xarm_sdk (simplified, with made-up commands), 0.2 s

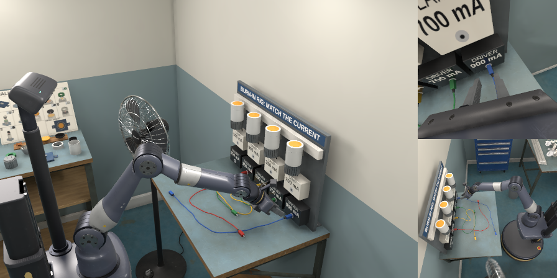R 730 -210 957, 72 -9 -69, -12 -99 0, 31. Base. Camera -15 -1159 1901, 38 80 -47, 90 -43 -1
arm.set_servo_cartesian([729.9, -209.9, 956.7, 179.8, -46.6, -6.5])
arm.set_gripper_position(238)
base.move(0.0, 0.0, 0.0)

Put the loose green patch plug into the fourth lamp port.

arm.set_servo_cartesian([715.2, -197.1, 966.9, 179.1, -46.4, -13.9])
base.move(0.0, 0.1, 0.0)
